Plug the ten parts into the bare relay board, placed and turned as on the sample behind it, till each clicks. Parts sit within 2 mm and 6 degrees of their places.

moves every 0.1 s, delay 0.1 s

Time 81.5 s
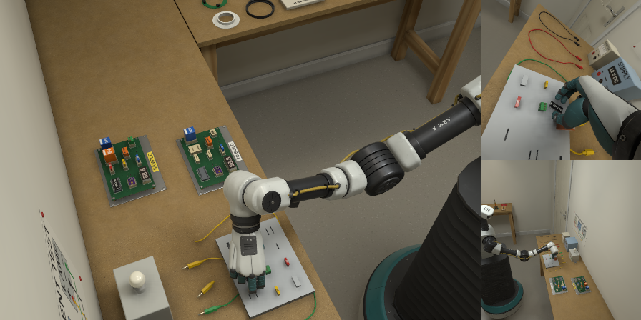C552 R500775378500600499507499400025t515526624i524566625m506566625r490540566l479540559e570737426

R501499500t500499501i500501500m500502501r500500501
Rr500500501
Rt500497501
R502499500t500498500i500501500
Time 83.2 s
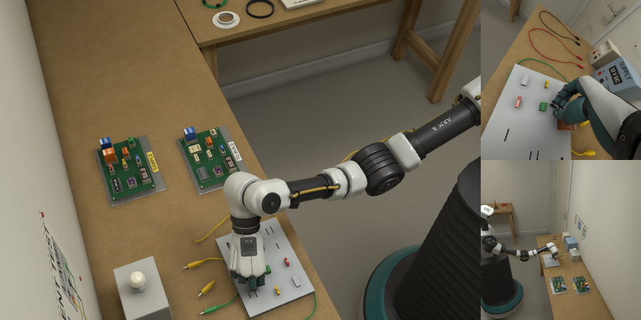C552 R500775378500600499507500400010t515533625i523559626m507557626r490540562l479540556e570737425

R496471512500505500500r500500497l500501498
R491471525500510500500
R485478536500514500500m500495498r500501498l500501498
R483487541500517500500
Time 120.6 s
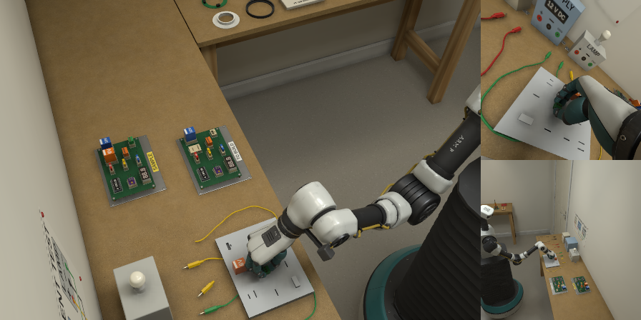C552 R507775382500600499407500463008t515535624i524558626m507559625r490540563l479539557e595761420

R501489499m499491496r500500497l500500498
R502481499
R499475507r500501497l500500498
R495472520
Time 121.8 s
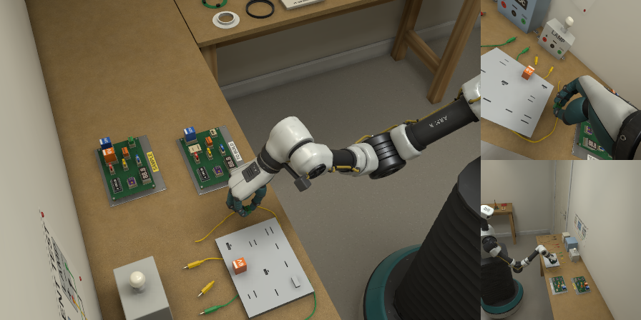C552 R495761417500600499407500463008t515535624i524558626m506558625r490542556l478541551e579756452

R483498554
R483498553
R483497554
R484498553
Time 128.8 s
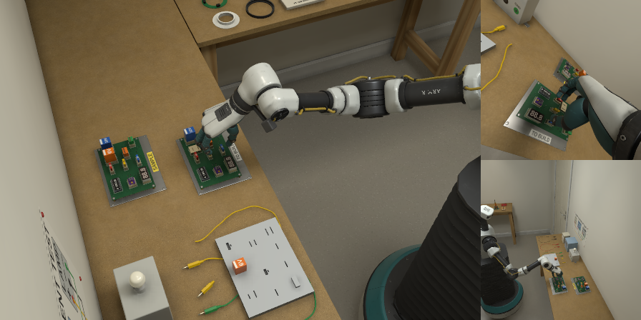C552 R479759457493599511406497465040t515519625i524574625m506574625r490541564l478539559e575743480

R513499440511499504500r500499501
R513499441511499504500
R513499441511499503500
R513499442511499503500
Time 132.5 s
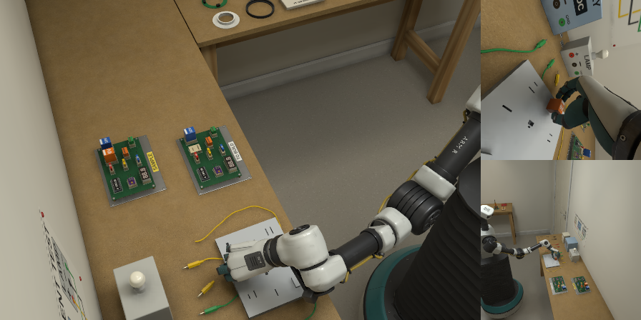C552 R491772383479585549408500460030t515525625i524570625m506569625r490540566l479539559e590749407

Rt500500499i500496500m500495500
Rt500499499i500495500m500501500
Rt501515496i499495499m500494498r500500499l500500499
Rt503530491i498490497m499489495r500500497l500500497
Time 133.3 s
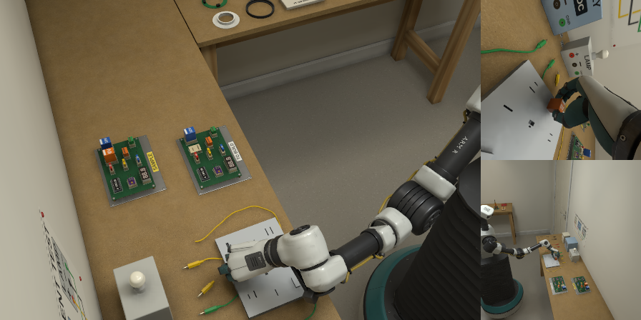C552 R491772383479585549408500460022t515529624i524566625m506565625r490540563l479539557e590749407

R501486500r500500497l500500498
R501479502
R497474511r500501497l500500498
R493472524
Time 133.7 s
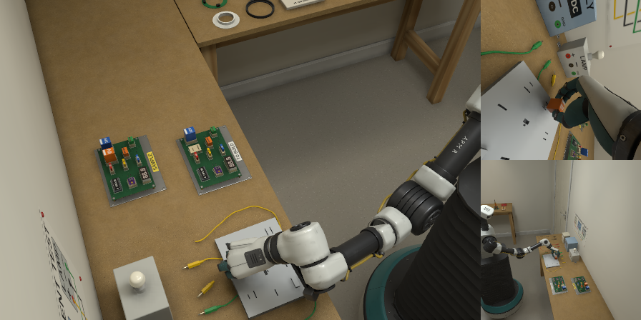C552 R491768384479585549408500460022t515529624i524566625m505565625r490540559l479540554e590748407

R488477538i498482494l500501498
R485484547
R483490551501501500500r500501499l500501499
R483493551
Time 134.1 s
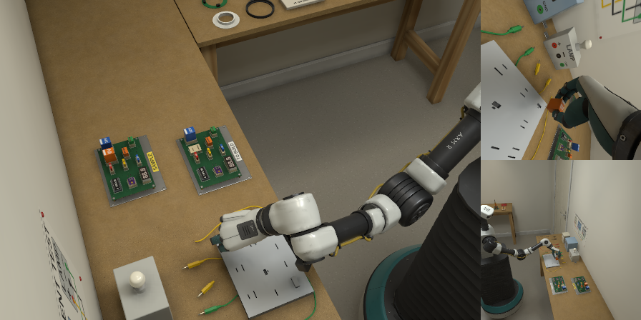C552 R486760397479585549408500460022t515529624i524566625m505565625r490541557l478540552e584749414

R484496551500501500500
R484497551r500501499l500501499
R483497552
R483498551500501500500
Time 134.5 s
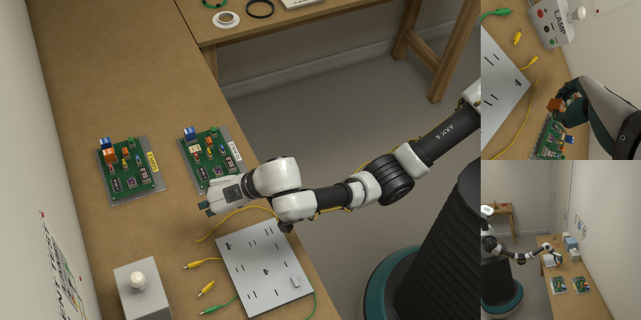C552 R479758419479585549408500461022t515529624i524566625m505565625r490542556l478541551e578750429

R484498550
R484497550501501501500
R483498551
R483499552
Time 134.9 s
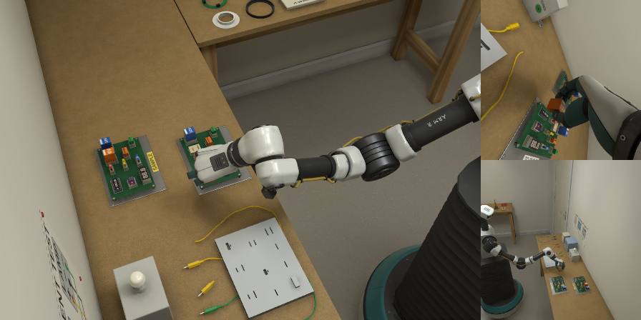C552 R472758440480585549407500462022t515529624i524566625m505565625r490542556l478542551e573748444

R483501552
R484504549500501500500
R486508543
R490512534
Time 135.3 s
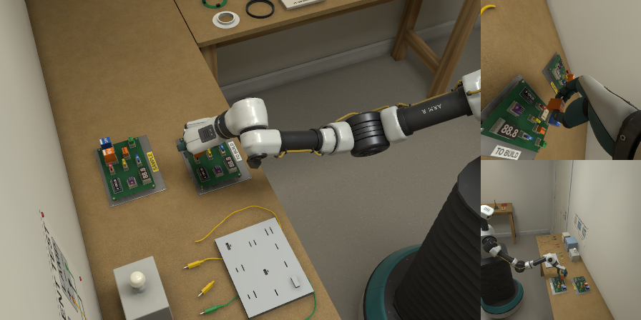C552 R464760461480584550407500463022t515529624i524566625m505565625r490542556l478542551e570743458

R495514520
R499514508
R501509500
hold
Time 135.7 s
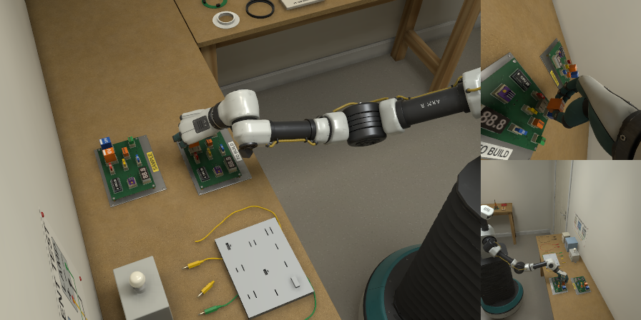C552 R461766471481584550407500464022t515529624i524566625m505565625r490542556l478542551e569742462

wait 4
R502497499
hold
R502497499
hold
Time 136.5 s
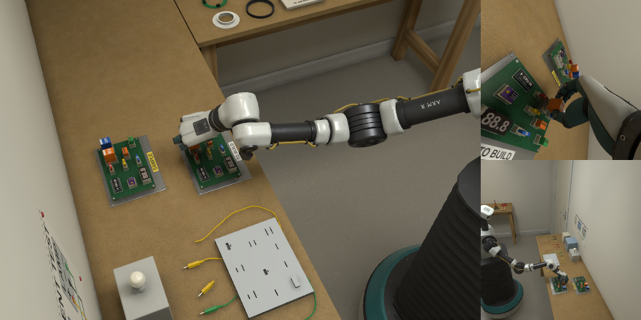C552 R461767471480584550407500464022t515529624i524566625m505565625r490542556l478542551e569743462

hold
R503498500499499500500
R503499501499498501500
R504499501499498501500
R504499501t503535485i497481493m500482492r499501500
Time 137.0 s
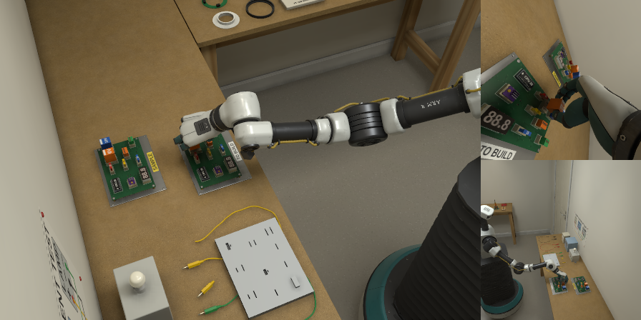C552 R461767471479585549408499462022t515529624i524566625m505565625r490542556l478542551e570743463

R503499501499499500500
R502500500
R501500500
R501501499
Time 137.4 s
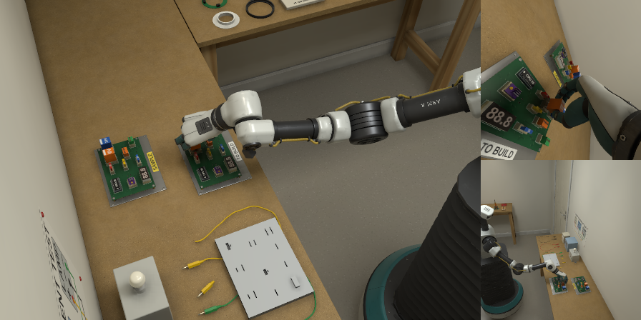C552 R462768471478585548408499461022t515529624i524565625m506565625r489543556l478542551e571744465

R502501500
R502502500
R502503500500500499500
R502503500
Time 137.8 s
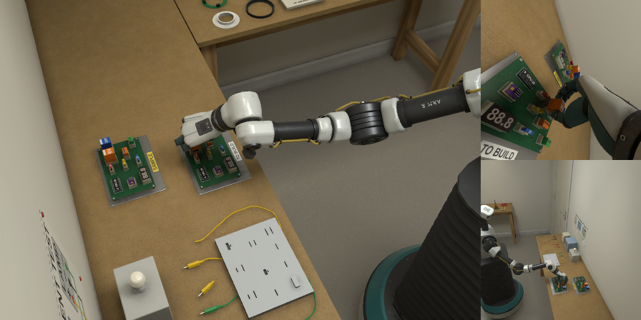C552 R461768471478585548408498461022t514529624i524565625m506565625r489543556l478542551e571744465

R502503500
hold
hold
R502506500500503499500t506537484m499481491
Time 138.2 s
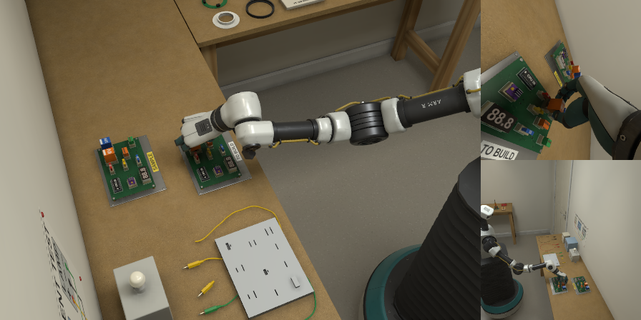C552 R461769471478585548408499461022t514529624i524565625m506565625r489543556l478542551e571744464

R502509500500506499500
R503511499500506498500
R503514500
R504516500500502497500
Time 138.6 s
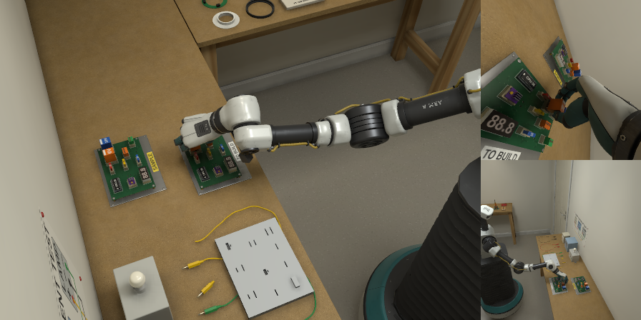C552 R461769471481585549406499466022t512529624i523565625m506566625r489543556l478542551e570743462

R504519500499502497500t507538483
R504520500499503497500
R504523501500502496500
R504523501500502496500
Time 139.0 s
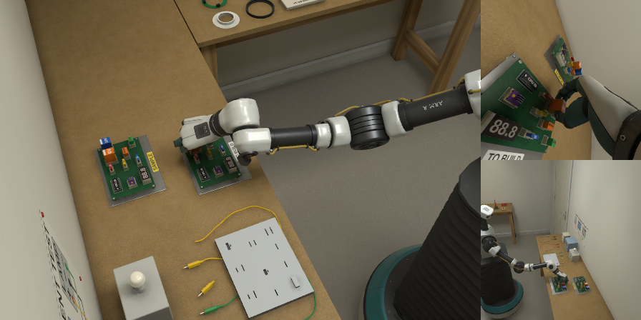C552 R461771471483585550405499469021t510529624i523564625m506566625r489543556l478542551e570743461

R505525501
R504521501
R504516501499498496500
R504512501500497497500
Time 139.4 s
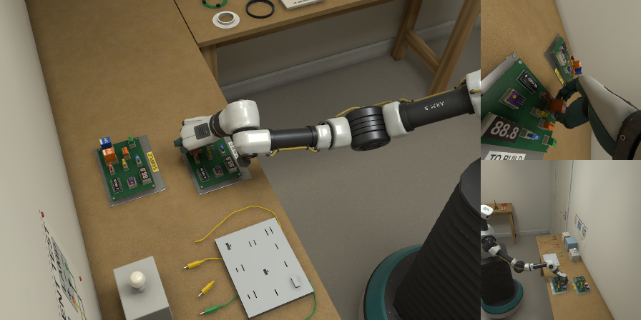C552 R461771471483585550405499470021t510529624i523564624m505566624r489543556l478542551e569743460

R504507501500497498500
R503503501500497499500
R503500501500497499500
R503499500
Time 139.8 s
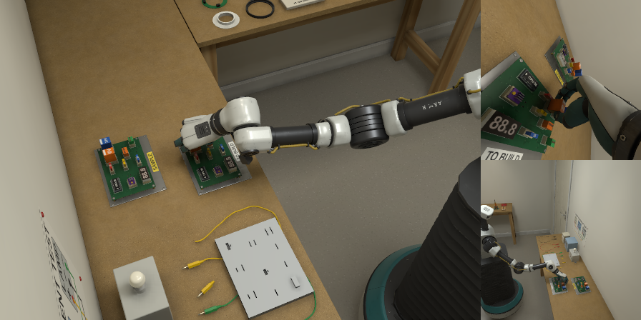C552 R461770471481585549406499466022t512528624i523564625m506566624r489543556l478542551e570744462

hold
hold
Rt503521494i499491498m500490497
R503499500t499500500i500499500m500499500
Rt500498500i500502500m500502500
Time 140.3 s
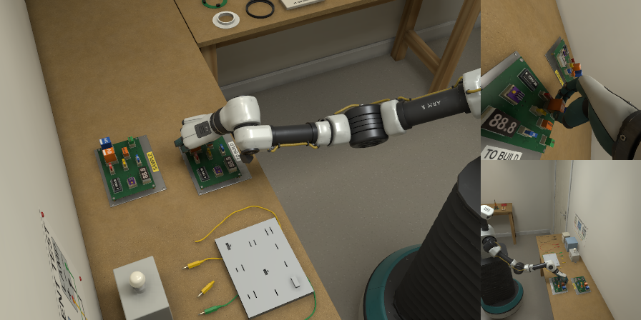C552 R461770471481585549406499465023t512528624i524565625m506566625r489543556l478542551e570744463

R502498500t500496500i500504500m500504500
R502497500t501491500i500508500m500508500r500499502l500499501
R502494500t502492500i500509500m500509500r501497503l501497503
R503488500t502496500i500504500m500503500r500499505l500499504
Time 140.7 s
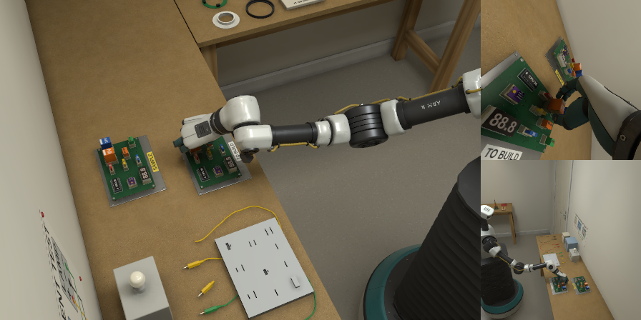C552 R462770471481585549406500465036t513521624i524572625m506573625r490542557l478541551e570744463

R504480500r500499504l501499503
R509470499t501501500l501499505
R515463499r500500502
R527462498r500500502l501500504
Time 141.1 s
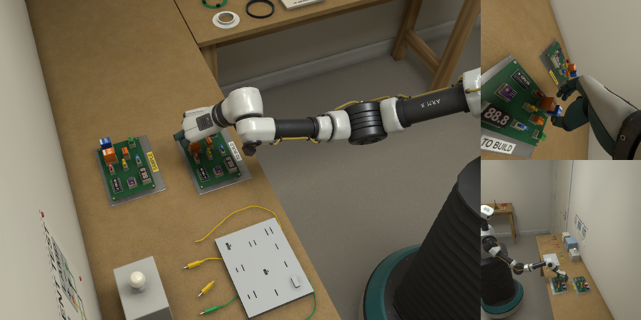C552 R464761471481585549406499465040t515519624i524574625m506574625r490540562l479539557e570743464

R537466497r500500502l500500502
R546473496r500500502
R549481496r500500502
R546488496
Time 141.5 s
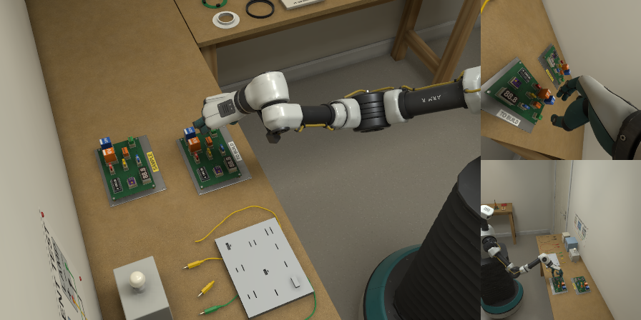C552 R479749470481585549406499465040t515520624i524574625m506574625r490541564l478539559e575745475

R541493497
R531497497r500500501
R522498498
R512499498
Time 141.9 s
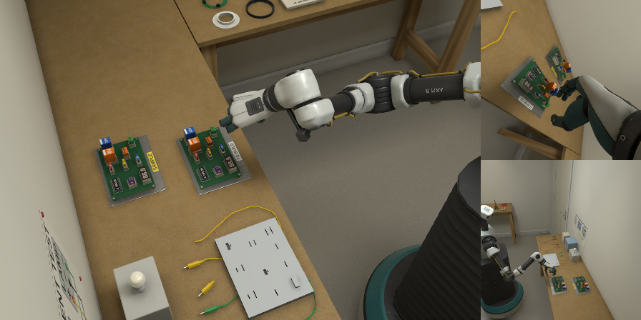C552 R494747468481585549406499465040t515520624i524574625m506574625r490540566l478539560e583744491

hold
hold
hold
hold
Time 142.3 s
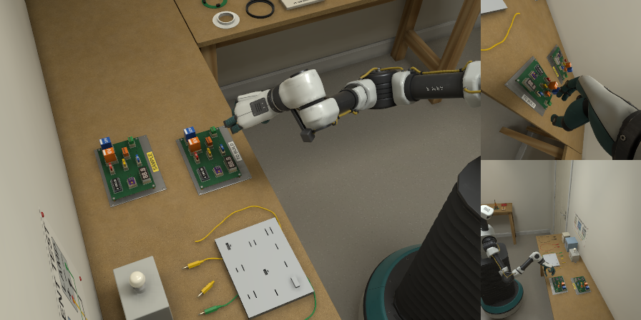C552 R495747468481585549406500465040t515520624i524574625m506574625r490540566l478539560e584743494

hold
hold
hold
hold
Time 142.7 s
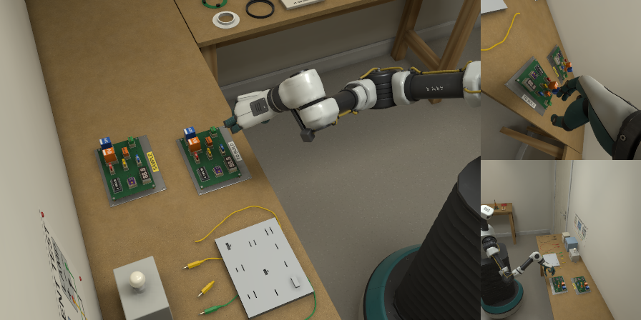C552 R495747468481585549406500465040t515520624i524574625m506574625r490540566l478539560e584743494

hold
hold
hold
hold
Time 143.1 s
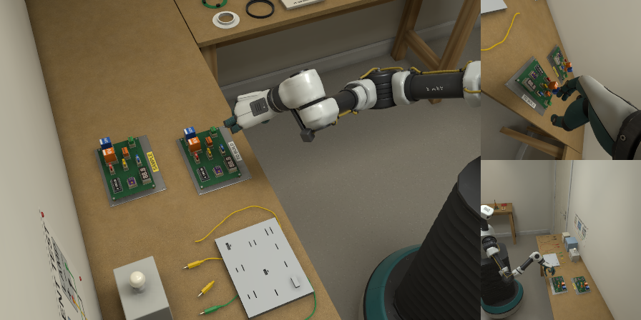C552 R495747468481585549406500465040t515520624i524574625m506574625r490540566l478539560e584743494

done
